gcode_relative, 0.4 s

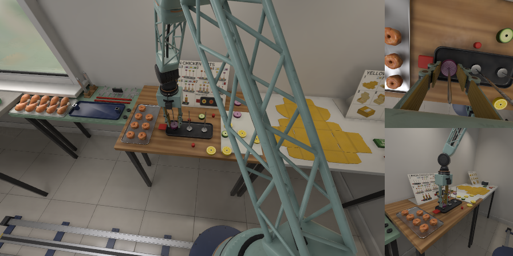R 662 393 62, -1 -1 -100, 0 -100 1, 49. Camera 55 218 786, 62 7 -78, 11 -99 0

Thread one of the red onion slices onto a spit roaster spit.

G91 G1 X0.1 Y-0.1 Z-10.8 A0.1 B0.1 C0.0 S68.0
